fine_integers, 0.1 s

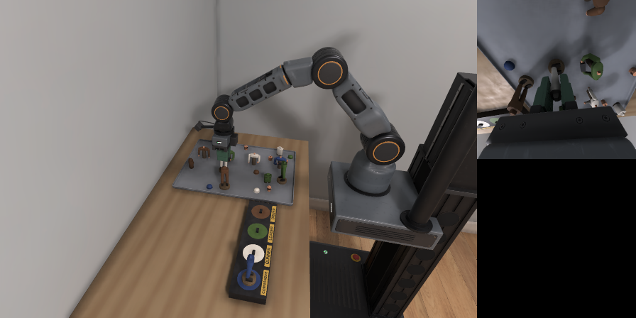R 576 42 77, 0 -1 -100, -5 -100 1, 16. Base. Camera 361 884 683, 15 -80 -58, -98 -21 3
57628,4241,7685,31340,-818,-42,1624,0,0,0

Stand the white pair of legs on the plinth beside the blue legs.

57556,4436,10427,31335,-954,-28,32,12,0,-6
